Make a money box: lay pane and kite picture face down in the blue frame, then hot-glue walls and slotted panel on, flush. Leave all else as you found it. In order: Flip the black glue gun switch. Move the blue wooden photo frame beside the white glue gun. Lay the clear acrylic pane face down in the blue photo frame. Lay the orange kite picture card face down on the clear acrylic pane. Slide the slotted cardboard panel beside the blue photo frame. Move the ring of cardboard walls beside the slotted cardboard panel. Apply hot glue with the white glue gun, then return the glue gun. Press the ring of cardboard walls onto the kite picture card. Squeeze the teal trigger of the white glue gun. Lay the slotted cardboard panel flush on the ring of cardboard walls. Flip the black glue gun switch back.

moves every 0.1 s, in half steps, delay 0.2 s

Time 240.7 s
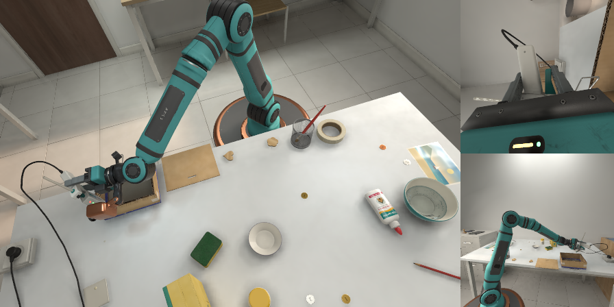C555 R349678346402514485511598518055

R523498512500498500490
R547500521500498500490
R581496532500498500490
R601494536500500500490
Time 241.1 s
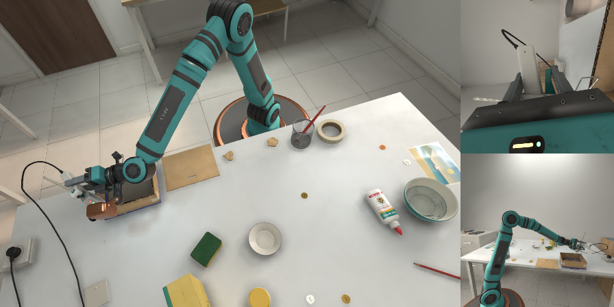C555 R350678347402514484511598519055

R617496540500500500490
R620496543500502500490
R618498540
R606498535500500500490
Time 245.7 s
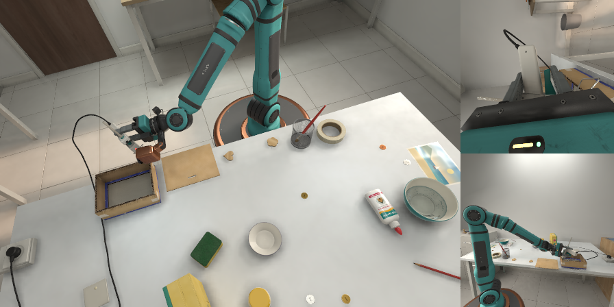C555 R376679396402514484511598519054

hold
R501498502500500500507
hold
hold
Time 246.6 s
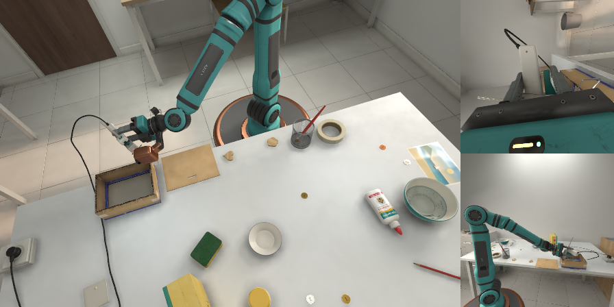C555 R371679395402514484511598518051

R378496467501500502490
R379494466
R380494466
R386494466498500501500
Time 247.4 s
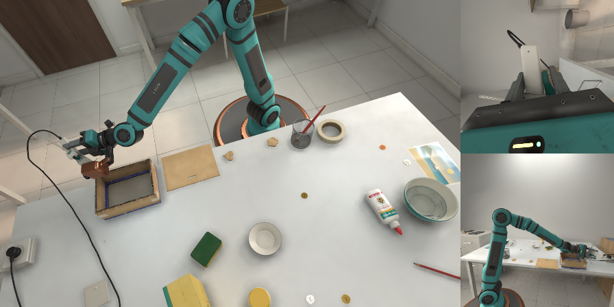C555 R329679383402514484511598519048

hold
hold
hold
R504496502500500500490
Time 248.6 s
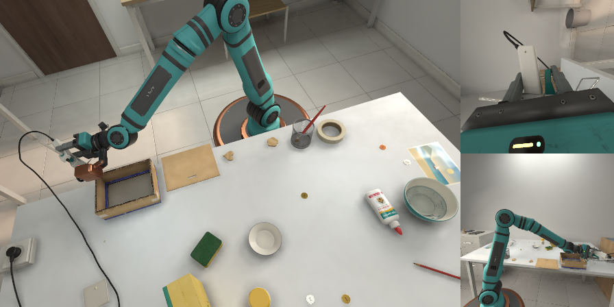C555 R326679382402514484511598519054

R502496503500500500507
hold
hold
hold
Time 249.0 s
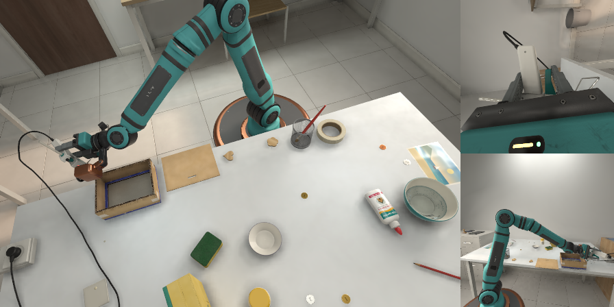C555 R326679382402514484511598519054

R507496484500500500490
R514496464
R521496437498500501490
R526494418498500501490
R529494407500500500490
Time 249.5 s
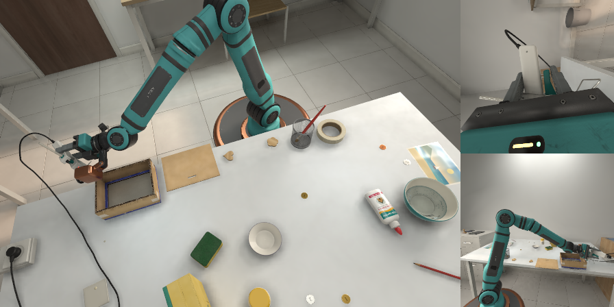C555 R328679377402514484511598519050

R531496403500500500490
R531494407499500503490
R529496415
R519496445
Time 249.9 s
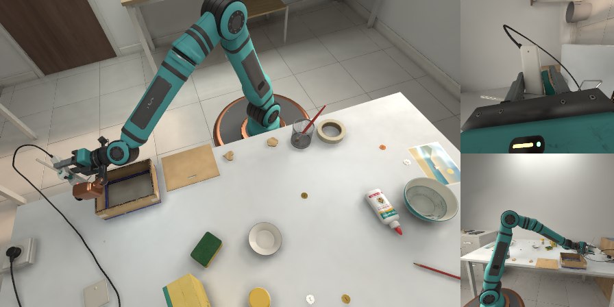C555 R333679359402514484511598519048

hold
hold
hold
hold
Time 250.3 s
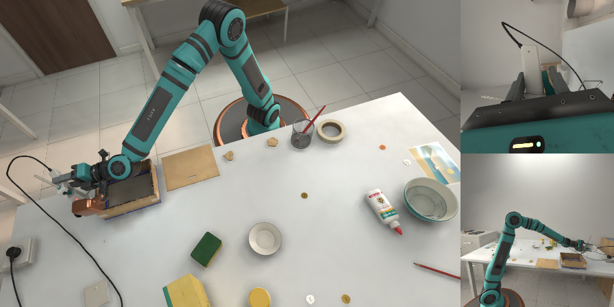C555 R336678350402513484510598519047

hold
R503496501
R504486498499500498500
R507460487496500497500
R514454464483506494500
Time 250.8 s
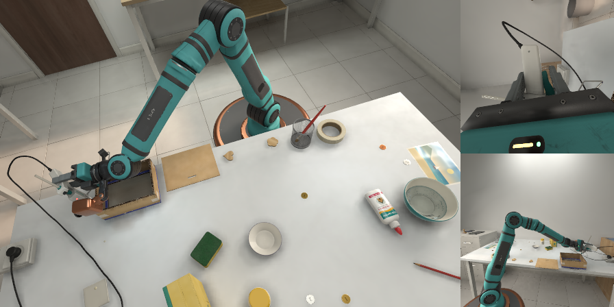C555 R336679350402513484510598519047

R528488427459516483500
R539542388436526473500
R549592360421534466500
R554618355418538464500
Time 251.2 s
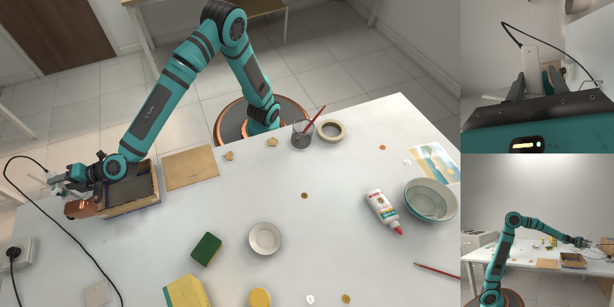C555 R338673343402517487516598506047

R552636362424540465500
R543632390441532471500
R529614435466520482500
R513578477
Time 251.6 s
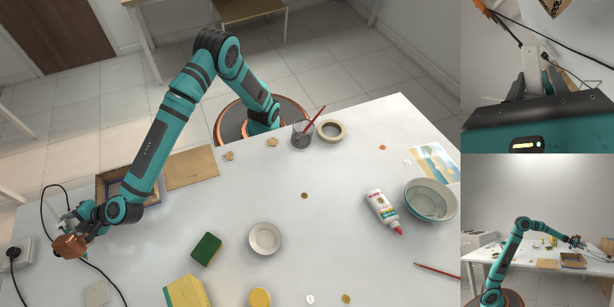C555 R347695316406535497532582452047

R503538499
R501510503
hold
hold
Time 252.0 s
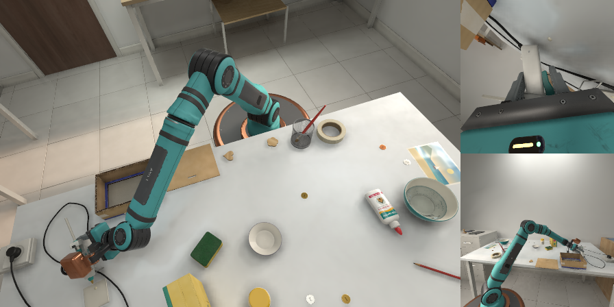C555 R351712308409542499533571437047

R503500499500500500526
R504498500
R507496499
R515490501
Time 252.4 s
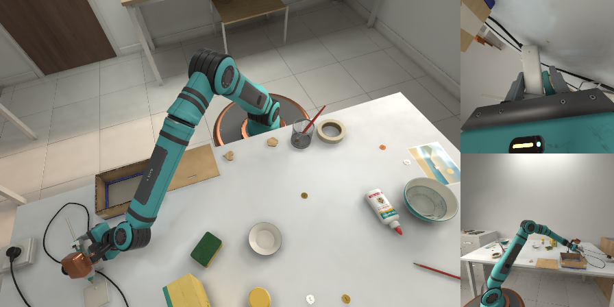C555 R351713308409542499533570437071

R535480503
R556464505500502500500
R575426517503506495500
R581392536508514484496
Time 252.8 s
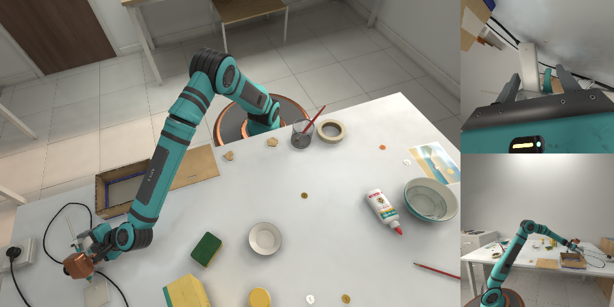C555 R355711308409542499533571437073

R574374570518528466500
R564380600526540448490
R564412624526546428500
R569446634523546414494
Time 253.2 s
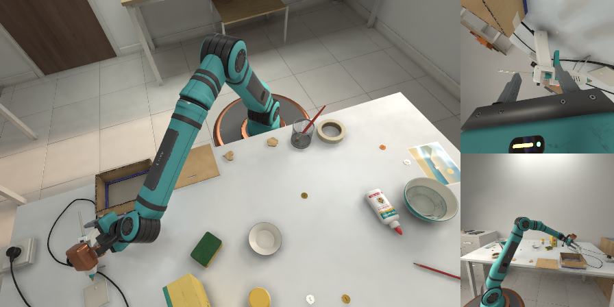C555 R369692316417553514535570438061

R577472638516542406500
R579482636509540403494
R581486630494536401500
R580490626482534402494
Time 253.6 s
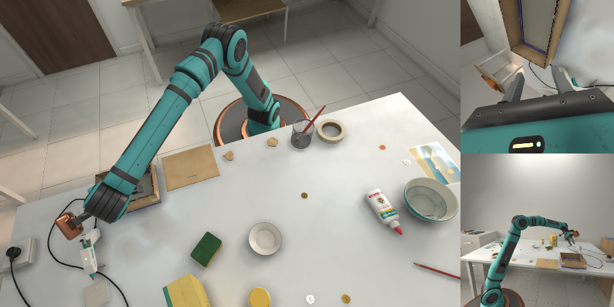C555 R382683341463584540553555435049

R578494622468534406500
R577494618456532411494
R572496611443532420500
R570498608433534428496
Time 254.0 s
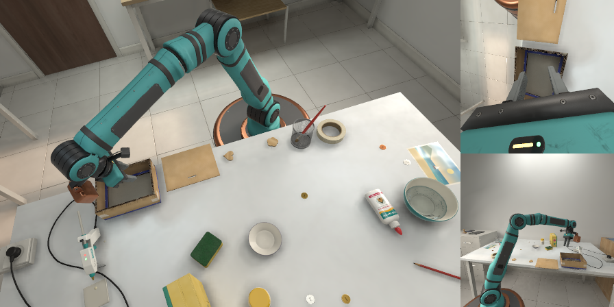C555 R397682364527592529558509419037

R563502604425538438500
R558508602418540449500
R551512600412544462500
R545518599411548475500
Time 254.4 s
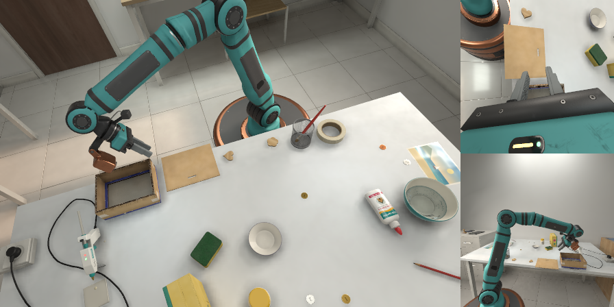C555 R408682382564576488535457417033

R543528598413552488500
R537546594415554498500
R530582587424554507500
R524616579436552511500
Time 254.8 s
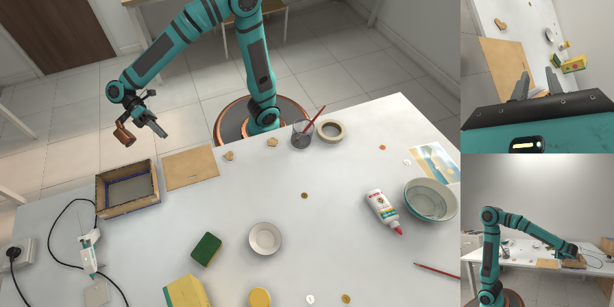C555 R418687403561534428500410457033

R518626560453542510500
R513612540469528509500
R509570520485514505500
hold
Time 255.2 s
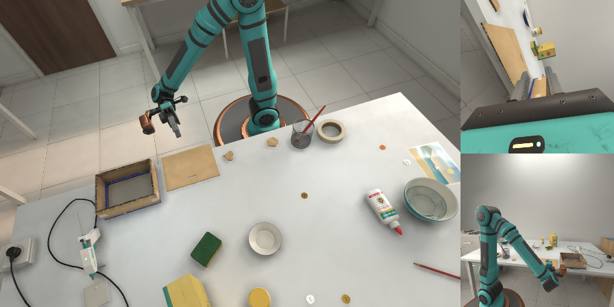C555 R422707416532503405499400496033

hold
hold
hold
hold
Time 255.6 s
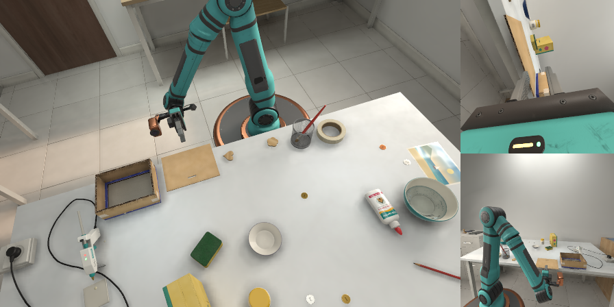C555 R423714418528499404500400501033

hold
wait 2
R500500500
hold
hold
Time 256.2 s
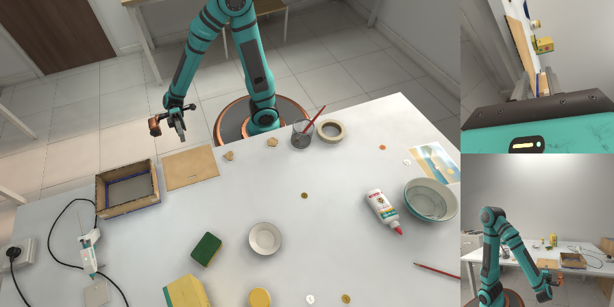C555 R423714418529500404500400500033

hold
R506516492
R508532480
R515542461
R519538450
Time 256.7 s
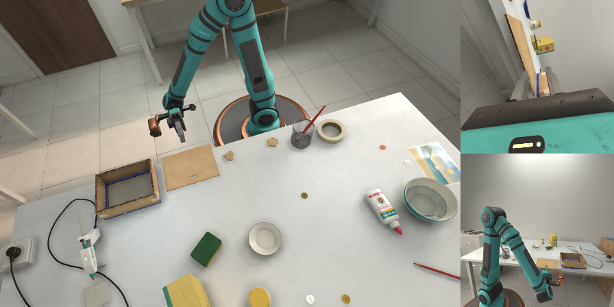C555 R423716417529500404500400500033

R518524447
R515510455
R509500473
R505498489500500500467
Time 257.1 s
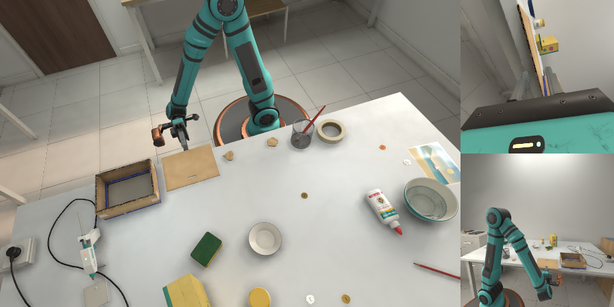C555 R426722407529500404500400500033

hold
hold
hold
R503492502
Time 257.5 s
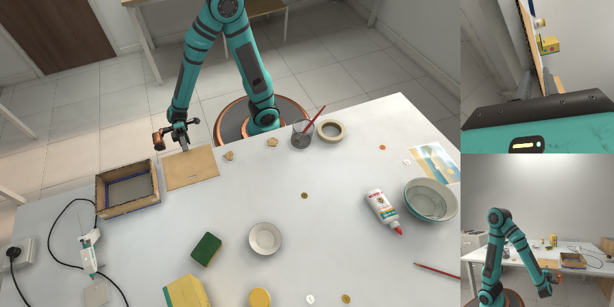C555 R427723405529500404500400500004

R503470502
R502438501
R492390497501500501500
R475358490503500503500
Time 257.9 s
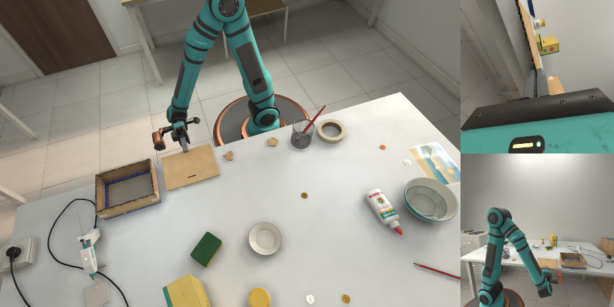C555 R427720405529500404500400500003

R434366461510500504500
R383400443515500504500
R342438425521500506500
R330462418523500507500
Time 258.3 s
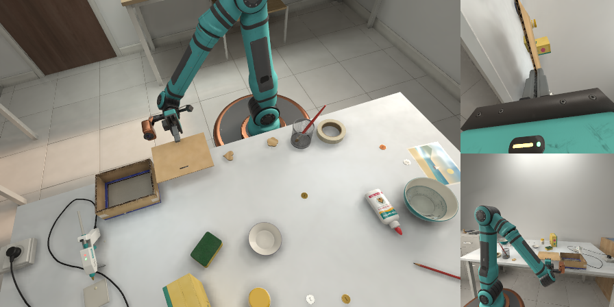C555 R419696401529505405502400495003

R330474420523502507500
R341480424522502509500
R373484441519502507500
R412488457513502506500
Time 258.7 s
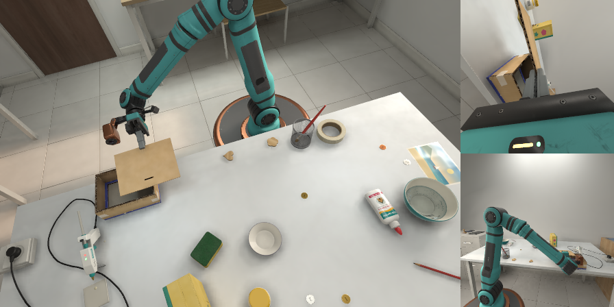C555 R387689385530521407506402480003

R452492479
hold
hold
hold
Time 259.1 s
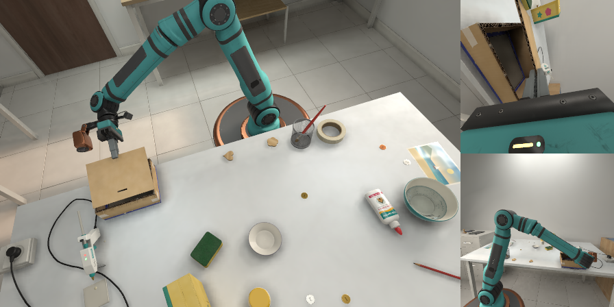C555 R372687378529529409509404472003

hold
hold
hold
R503514497
R504528493
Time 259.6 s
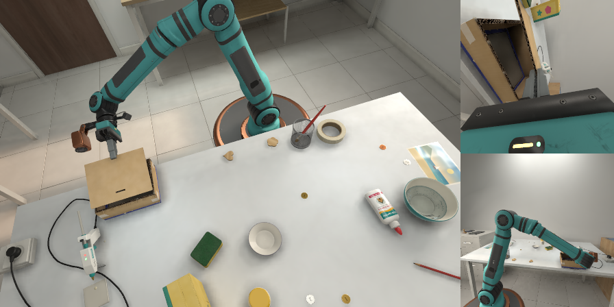C555 R371687378528529409509404472003

R504530493
R503520497
hold
R501500503500500500519
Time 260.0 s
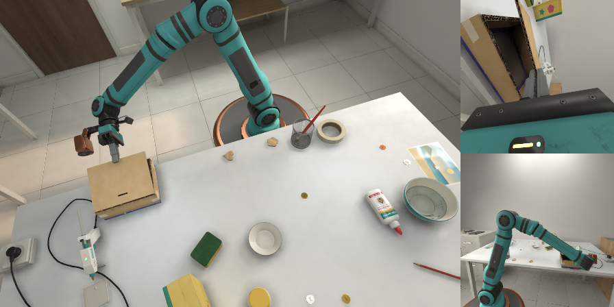C555 R372692376528529409509404472003

hold
hold
hold
R502498501502500501500
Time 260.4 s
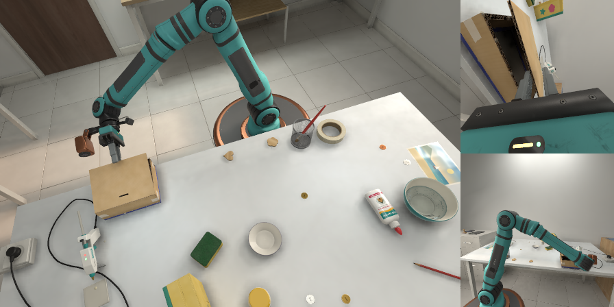C555 R372693376528529409509404472022

R501504502508500502500
R501512504515500505500
R500520506523500507500
R500524506529500509500
R500522506528500511500
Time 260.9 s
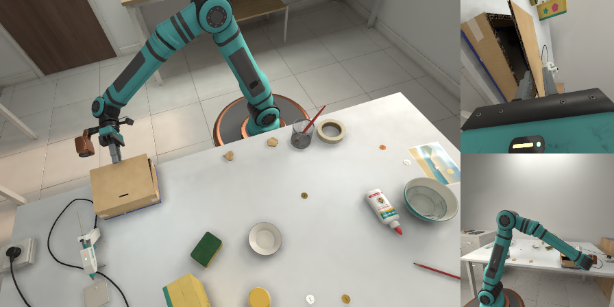C555 R372694376528534410510406468022

R500516506524500509500
R500510508
R499504510
R498506512502500501500
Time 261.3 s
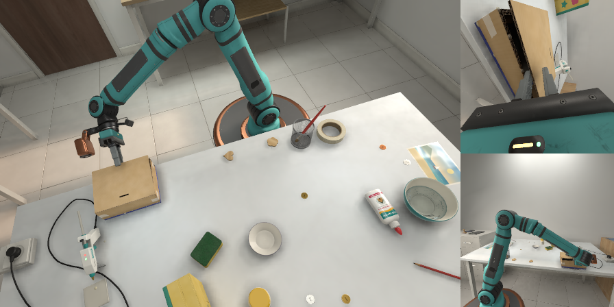C555 R372699377526550418515414452022

R500508513
R498508512
R498500514
R498482514504500501500
